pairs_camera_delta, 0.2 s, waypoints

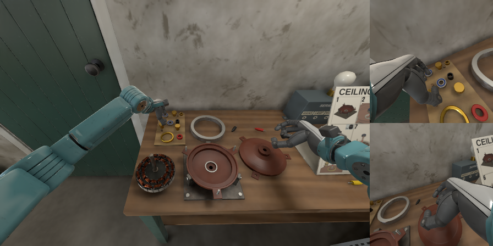R 282 38 458, -62 17 76, 58 -56 60, 27, tips 16 18 106, 16 76 108, 6 44 74. L -88 -21 650, 35 66 67, 10 68 -73, 24, tips 16 -20 106, 16 -74 108, 6 -44 74. Base. Head 0 43. Camera 477, 0 -73 -68

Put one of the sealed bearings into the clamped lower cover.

R: position x=+0 y=+0 z=-1 rotation rx=+0.1 ry=-0.4 rz=+0.4 grip=-1 thumb thumb_x=+0 thumb_y=+0 thumb_z=+0 index index_x=+0 index_y=+0 index_z=+0 middle middle_x=+0 middle_y=-1 middle_z=+0 | L: position x=+1 y=-1 z=+4 rotation rx=+0.2 ry=-0.1 rz=-0.3 thumb thumb_x=+0 thumb_y=+0 thumb_z=+0 index index_x=+0 index_y=+0 index_z=+0 middle middle_x=+0 middle_y=+0 middle_z=-1 | base forward=+0 left=+0 turn_left=+0.0 | head pan=-0.1 tilt=-0.1
